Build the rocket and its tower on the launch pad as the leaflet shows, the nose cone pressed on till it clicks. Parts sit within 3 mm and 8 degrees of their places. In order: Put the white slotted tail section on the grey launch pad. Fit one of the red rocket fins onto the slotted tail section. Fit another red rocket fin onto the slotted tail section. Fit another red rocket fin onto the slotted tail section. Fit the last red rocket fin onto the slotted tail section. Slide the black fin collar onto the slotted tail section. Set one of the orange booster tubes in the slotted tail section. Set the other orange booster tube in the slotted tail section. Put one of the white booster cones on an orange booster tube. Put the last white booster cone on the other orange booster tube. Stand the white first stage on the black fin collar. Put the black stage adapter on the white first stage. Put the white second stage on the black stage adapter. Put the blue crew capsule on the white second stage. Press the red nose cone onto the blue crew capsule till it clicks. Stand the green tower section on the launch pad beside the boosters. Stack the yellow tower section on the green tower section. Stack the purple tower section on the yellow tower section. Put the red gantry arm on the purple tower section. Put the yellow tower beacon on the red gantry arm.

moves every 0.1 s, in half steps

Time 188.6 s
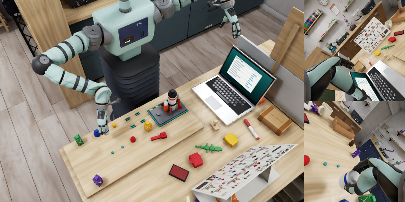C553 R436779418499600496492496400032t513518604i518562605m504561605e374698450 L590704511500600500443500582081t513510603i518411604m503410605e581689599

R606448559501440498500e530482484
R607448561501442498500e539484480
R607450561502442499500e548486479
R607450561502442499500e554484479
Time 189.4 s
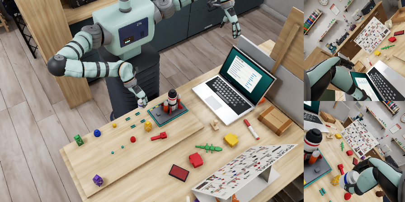C553 R483759444502600497573497432032t513518604i518562605m504561605e397691441 L590704511500600500443500582081t513510603i518411604m503410605e581689599

R609460562502442499500e584480490
R611464563501446498500e592482494
R611468563501450498500e597494498
R603482560501460498500
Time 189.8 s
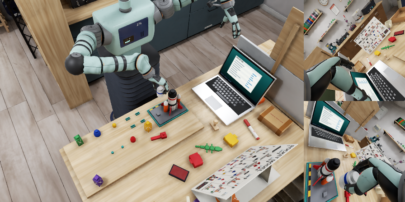C553 R507751458502600498594498466032t513518604i518562605m504561605e418687440 L590704511500600500443500582081t513510603i518411604m503410605e581689599

R589496552501472498500
R558510536501484496500
R528518519
R508512507
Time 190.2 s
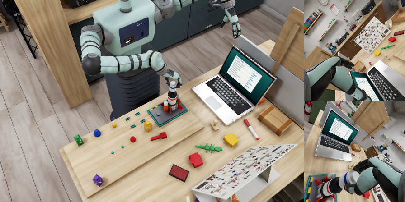C553 R521754466503600499598497479032t513518604i518562605m504561605e432690441 L590704511500600500443500582081t513510603i518411604m503410605e581689599

Rt500511498i499494499m500496499
R496498501
hold
hold
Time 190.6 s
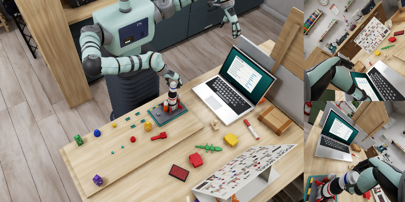C553 R522754466503600499598497479032t513517604i518562605m504561605e432691441 L590704511500600500443500582081t513510603i518411604m503410605e581689599

hold
hold
hold
hold
R494498500499500502500
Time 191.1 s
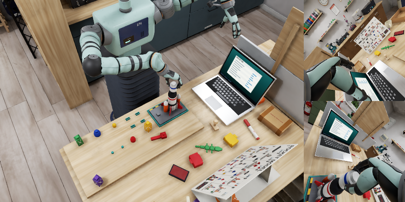C553 R522754466503600499598497479032t513517604i518562605m504561605e432691441 L590704511500600500443500582081t513510603i518411604m503410605e581689599

R494500500497500503500
R496500501495500503500
R497502503
R497502503
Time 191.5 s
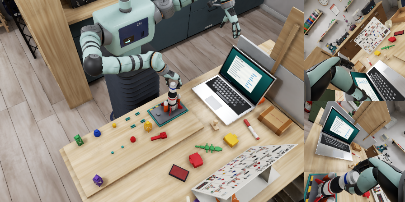C553 R521755466501600497598498479032t513517604i518562605m504561605e433691441 L590704511500600500443500582081t513510603i518411604m503410605e581689599

R498504501
R496506499
R496506501
R498504501
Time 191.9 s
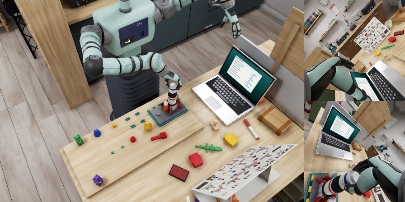C553 R521757466501600497598498479032t513517604i518562605m504561605e433692441 L590704511500600500443500582081t513510603i518411604m503410605e581689599

R498504501
R498506501
R498506501
hold
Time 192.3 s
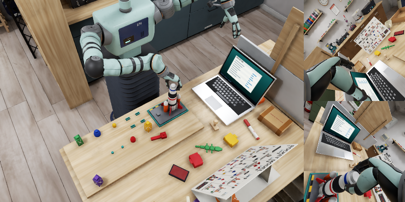C553 R521759466501600497598498479032t513517604i518562605m504561605e434693441 L590704511500600500443500582081t513510603i518411604m503410605e581689599

R496500501
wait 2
R498498501t500508498i500496499m500497499
R498496499t500503500i500498500m500499500
Rt500499500i500501500m500501500
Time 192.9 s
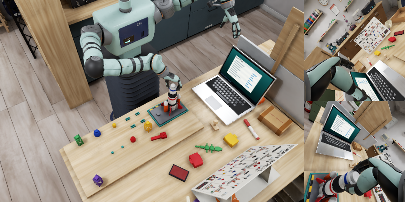C553 R521759466501600497598498479033t512516605i518563605m503561606e434693441 L590704511500600500443500582081t513510603i518411604m503410605e581689599

Rt500499500i500501500m500501500
Rt500498500i500502500m500502500
Rt500498500i500503500m500503500
R496496501t500494500i500505500m500506500
R496484501t500490500i500510500m500511500
R494470500t500486500i500514500m500514500
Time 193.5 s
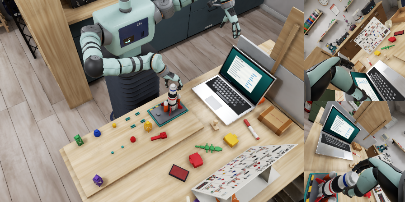C553 R521757466501600497598498479051t512508605i518572606m503571606e433692441 L590704511500600500443500582081t513510603i518411604m503410605e581689599

R471456491500504500500t500483500i500517500m500517500
R439448480501512498500i500511500
R408464466503524497500m500507499
R386492455505536497500
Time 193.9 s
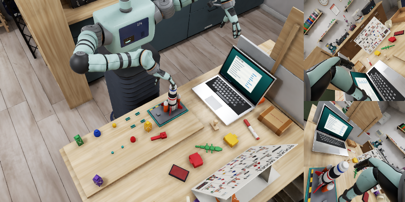C553 R507749460503600498594496466080t512493604i518586605m503585605e420686441 L590704511500600500443500582081t513510603i518411604m503410605e581689599

R379512451504544499500
R378522453502550501500e402500512
R380530455499552502500e409506517
R385532457499552502500e415512520
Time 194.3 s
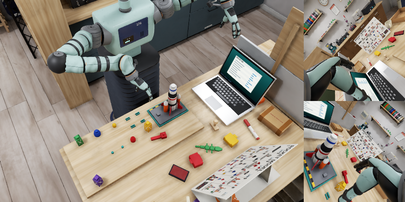C553 R480754450503600498575496434080t512493604i518585605m503586605e396687443 L589703511500600500443500582081t513510603i518411604m503410605e581689599

R410526467499540502500
R437520479499528502500
R453516484499522502500
R457516483499520502500e489468516
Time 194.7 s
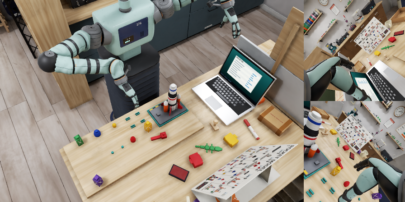C553 R467759444502600497559497420080t512493604i518585605m503586605e384690446 L590704511500600500443500582081t513510603i518411604m503410605e581689599

R457516485501520502500e518420524
R445518481501526502500e537398530
R428524474499532502500e523428528
R419528469498536501500
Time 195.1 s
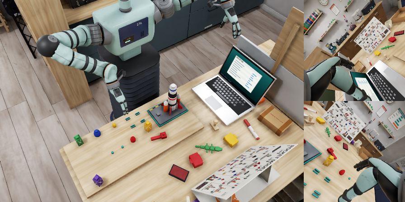C553 R454765439502600497541497409080t512493604i518585605m503586605e388673452 L590704511500600500443500582081t513510603i518411604m503410605e581689599

R408540466499542502500e444542506
R395550460499550502500e422570508
R389558458499550502500e429574514
R391564461499548502500e440562518
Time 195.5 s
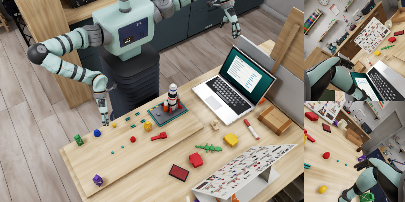C553 R431777430500600497506497400080t512493604i518585605m503586605e372686455 L589703511500600500443500582081t513510603i518411604m503410605e581689599

R406568465499540502500e464552510
R425568473499530502500e481542501
R451556483498516499500e493532496
R475540493498506499500e500524492
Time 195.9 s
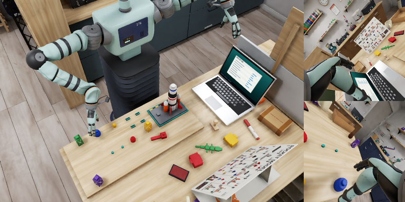C553 R417791424500600497488497401080t512493604i518585605m503586605e367695456 L590704511500600500443500582081t513510603i518411604m503410605e581689599

R490520499e502516494
R498504501
hold
hold
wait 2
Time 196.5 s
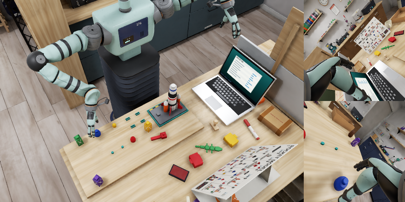C553 R416793424499600497487497401080t512493604i518585605m503586605e367697455 L589704511500600500443500582081t513510603i518411604m503410605e581689599

hold
R501498502
hold
R499496502
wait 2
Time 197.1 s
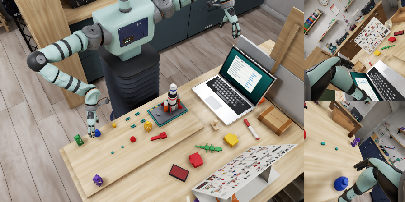C553 R417793424499600497487497401080t512493604i518585605m503586605e367697455 L589704511500600500443500582081t513510603i518411604m503410605e581689599

R500516500t500505500i500498500m500495500
R500536500t500510500i500492500m500489500e512524483
R499542502t500512500i500490500m500487500
R499540502t500510499i500490499m500488500
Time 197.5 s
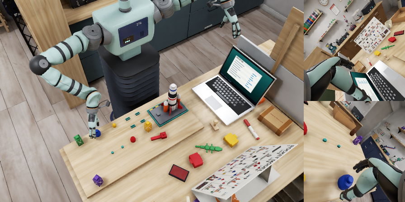C553 R417799424499600497487497401062t513502605i518578606m503576605e370702452 L590703511500600500443500582081t513510603i518411604m503410605e581689599

R499530502t500511499i500490499m500488500
R499518502t500513500i500489500m500488500
R499508502t500512500i500488500m500489500
Rt500504500i500495500m500495500
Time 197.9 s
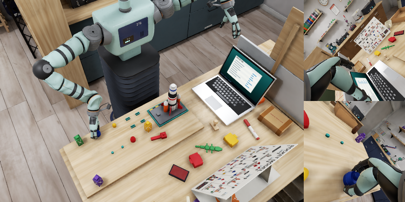C553 R417805424499600497487497401035t513516604i518564605m503562605e372705450 L589704511500600500443500582081t513510603i518411604m503410605e581689599

Rt500497500i500495500m500501500
Rt500504499i500497499m500499499
R499494502t501512498i500494499m500496499
R503484503t501513498
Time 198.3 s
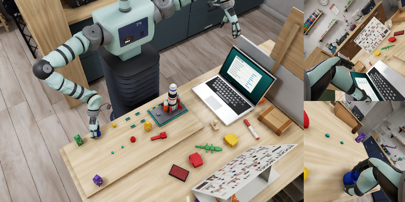C553 R417805424499600497487497401033t512516604i518562605m503561605e372705450 L589704511500600500443500582081t513510603i518411604m503410605e581689599

R511470505500498500500t501509499i499496500m500497500
R537454517500492500500t501510498i499494499m500497499
R566444530500486500500
R586434534500474500500t501512498i500491499m501494499
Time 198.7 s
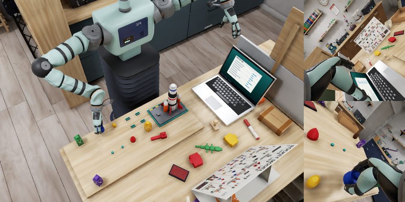C553 R425796427500600497493497400032t513517604i518562605m503561605e372702450 L589703511500600500443500582081t513510603i518411604m503410605e581689599

R597430538500462500500t501513497i500490498
R602430543500454500500t501515497i500489498m501493498
R602430543500450500500t501516497
R601430541501448498500e544468484
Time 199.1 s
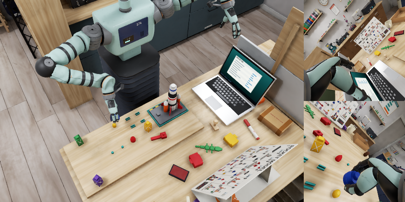C553 R448780436500600497526497404031t513517604i518561605m504560605e379698447 L590704511500600500443500582081t513510603i518411604m503410605e581689599

R602432541501448498500t501517496m500494498
R604434544500448500500
R604434544502448501500
R606436542502448499500
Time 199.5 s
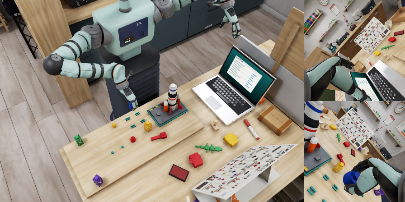C553 R471766446501600497562497421031t513517604i518561605m503560605e392690443 L590704511500600500443500582081t513510603i518411604m503410605e581689599

R606436542501448498500e569460494
R606438542501448498500
R608440543501448498500
R610446544501450498500
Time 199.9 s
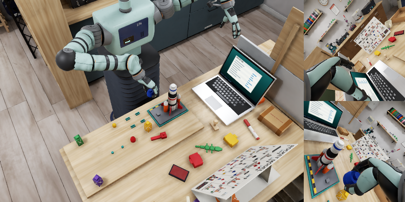C553 R495753455501600498587498451031t513517604i518561605m503560605e409682442 L590704511500600500443500582081t513510603i518411604m503410605e581689599

R610452544501454496500
R604466542503464497500
R592482536501476498500
R560502524501488498500
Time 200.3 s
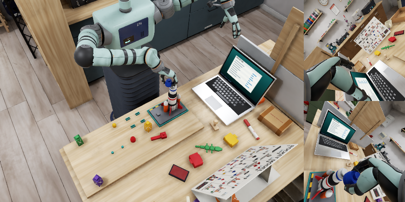C553 R518746465502600499597498477031t513517604i518561605m503560605e428680444 L590704511500600500443500582081t513510603i518411604m503410605e581689599

R528516511501496496500e533512502
R506512502t502514497i499492498
R498502501t501512498i499493499m500495499
hold
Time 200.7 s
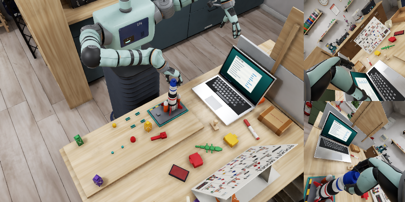C553 R522749466503600499598497479032t513517604i518562605m503560605e432681444 L590704511500600500443500582081t513510603i518411604m503410605e581689599

Rm500496499
R498498499t501512498
R498502499
R498504499
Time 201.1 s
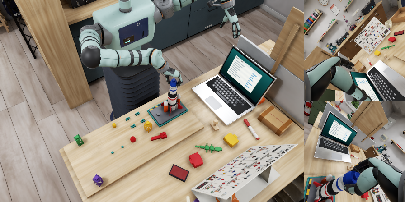C553 R522749466503600499598497479032t513517604i518562606m503560605e432682444 L590704511500600500443500582081t513510603i518411604m503410605e581689599

R498504501
R496504501
R496506501
R496506501
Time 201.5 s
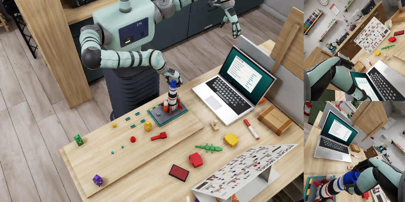C553 R522751466503600499598497479032t513517604i518562606m503560605e433683444 L590704511500600500443500582081t513510603i518411604m503410605e581689599

R496506501
R498506501
R498506501
R496504501
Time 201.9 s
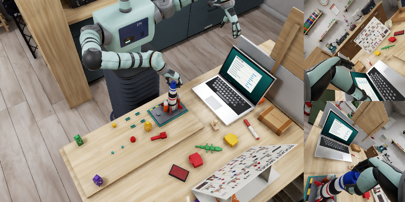C553 R522753466503600499598497479032t513517604i518562606m503560605e433684444 L590704511500600500443500582081t513510603i518411604m503410605e581689599

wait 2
Rt500509499i500495499
Rt500503500i500498500m500499500
Rt500499500i500501500m500501500
Rt500499500i500502500m500502500
Rt500498500i500502500m500502500
R498496501t500498500i500502500m500503500
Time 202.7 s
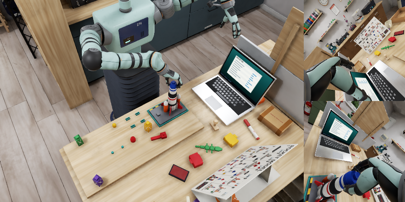C553 R522753466503600499598497479037t513514605i518564606m503563606e433684443 L590704511500600500443500582081t513510603i518411604m503410605e581689599

Rt500495500i500505500m500506500
R498486501t500490500i500510500m500511500
R494474498t500486500i500514500m500515500
R479464485500502500500t500487500i500513500m500514500
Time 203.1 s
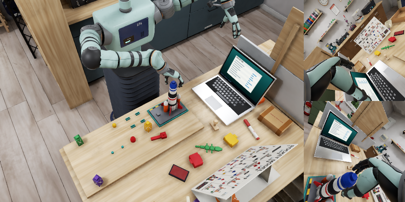C553 R521750465503600499598497479060t513503605i518576606m503575606e432683444 L590704511500600500443500582081t513510603i518411604m503410605e581689599

R462460468500504500500
R439486446500510500500
R419520428500518500500
R412544419500522500500
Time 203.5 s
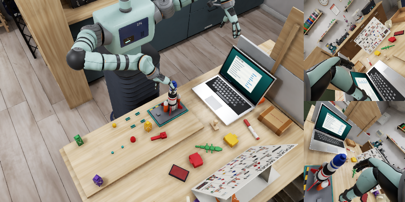C553 R507750452503600499595496469072t513497605i518582606m503582606e417682442 L590704511500600500443500582081t513510603i518411604m503410605e581689599

R413556422500522500500
R416562425500524500500
R417566427499524502500e435536499
R421568430499524502500e445534502
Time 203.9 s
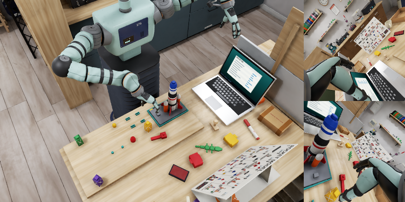C553 R489765435503600499588497453072t513497605i518582606m503582606e400691441 L590703511500600500443500582081t513510603i518411604m503410605e581689599

R423572431500524500500e449538503
R425576431498522499500
R426578434498522499500
R437572446500518500500
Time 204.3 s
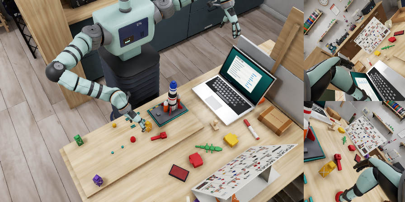C553 R473782420503600498579497438072t513497605i518582606m503582606e390700442 L590704511500600500443500582081t513510603i518411604m503410605e581689599

R452562458500512500500
R470546474
R484530489498502499500
R494514498
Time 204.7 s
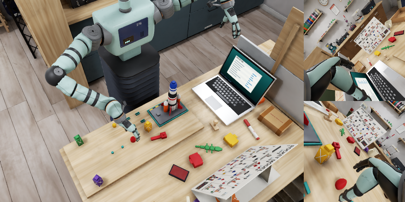C553 R467792414503600498576496435072t513497605i518582606m503582606e387707442 L590704511500600500443500582081t513510603i518411604m503410605e581689599

hold
hold
R500518500t500501500m500498500
R501538498t500506500i499494500m500493500
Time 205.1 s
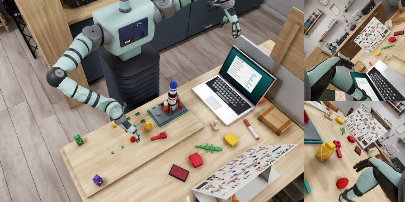C553 R467795414503600498576496435071t513498605i518582606m503581606e388709441 L590704511500600500443500582081t513510603i518411604m503410605e581689599

R500544500t500511500i499490500m500489500
R498542501i500490500m500489500
R498530501t500509499i500491499m500488499
R499520502t500509500i500491500m500488500
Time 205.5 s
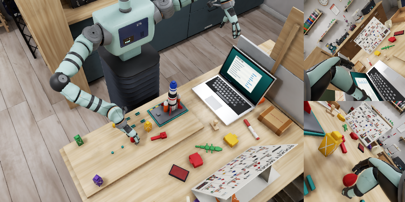C553 R467804414503600498576496435046t513509605i518569605m503566605e389716441 L590704511500600500443500582081t513510603i518411604m503410605e581689599

R499510502t500510500i500489500m500488500
Rt500510500i500488500m500488500
Rt500510500i500487500m500494500
Rt500510500i500493500m500495500
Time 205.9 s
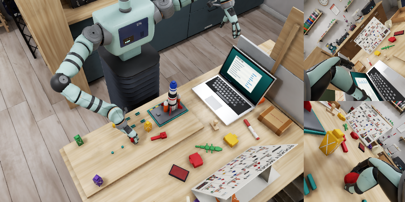C553 R467805414503600498576496435025t513519605i518557606m503555606e390717441 L590704511500600500443500582081t513510603i518411604m503410605e581689599

R499494502t500501499i500498499m501499499
R501482504t501506498i500495498m501497499e505482497
R508466509t501512496i500491497m500496498e505474497
R526444525500498500500t501514496e509466497
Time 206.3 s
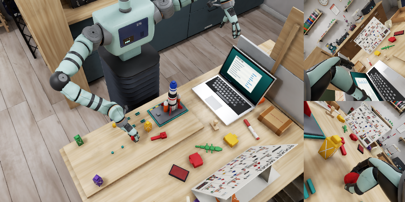C553 R469800415503600498576496435023t513519604i518556605m503554605e390714440 L589703511500600500443500582081t513510603i518411604m503410605e581689599

R543424544499496502500t501515496i499490497m500495498
R554412556499494502500t502514497
R563404561500492500500
R566404564500490500500
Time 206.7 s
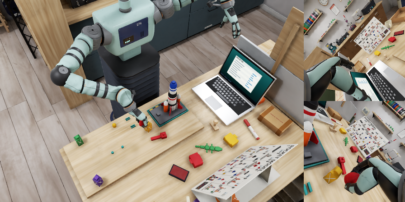C553 R482780427503600497579496439023t513520604i518556605m503553605e395704440 L590704511500600500443500582081t513510603i518411604m503410605e581689599

R566406566502488501500
R566408566502490501500
R566410566500490500500e560444501
R568410566500490500500
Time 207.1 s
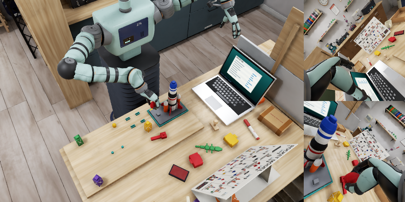C553 R499758444503600498585496447023t513520604i518556605m503553605e409690440 L590704511500600500443500582081t513510603i518411604m503410605e581689599

R570412567500490500500
R571416569500490500500
R573420570500490500500
R571434569501490498500
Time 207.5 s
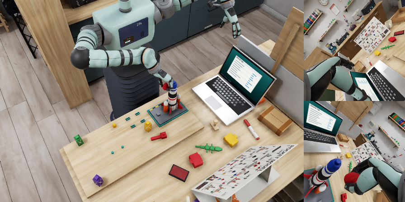C553 R513743458503600498588497453023t513519604i518556605m503553605e422681443 L590704511500600500443500582081t513510603i518411604m503410605e581689599

R564454565
R543486544501496498500
R518512522
R502514507
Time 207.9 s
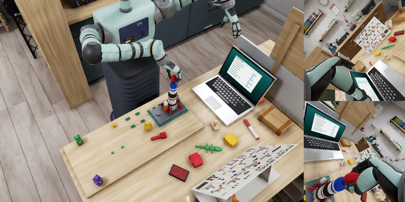C553 R522742466503600498589496455023t513519604i518556605m503553605e434678446 L590704512500600500443500582081t513510603i518411604m503410605e581689599

hold
R496498499500500500500
hold
hold
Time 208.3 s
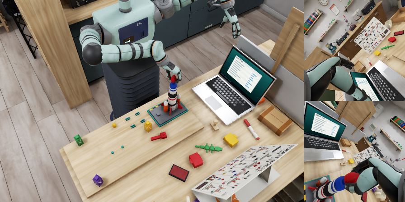C553 R522742466503600498589496455023t513519604i518556605m503553605e434679446 L590704511500600500443500582081t513510603i518411604m503410605e581689599

hold
R498500501
R498504501
R498506501
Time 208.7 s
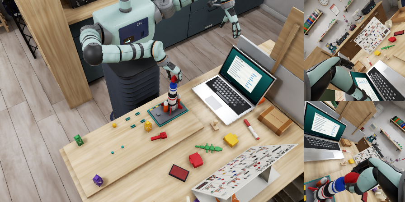C553 R522743466503600498589496455023t513519604i518556605m503553605e434679446 L590704511500600500443500582081t513510603i518411604m503410605e581689599

R496506501
R496504501
R496504501t500514496m500496499e504500501
R496506501e504500501
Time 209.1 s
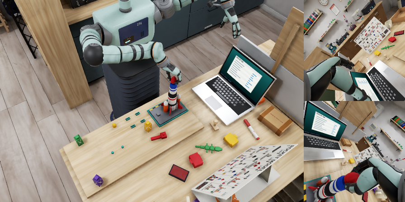C553 R522745466503600498589496455023t513520604i518556605m503553605e435680446 L590704511500600500443500582081t513510603i518411604m503410605e581689599

R496506501
R496506501
R496504501
hold
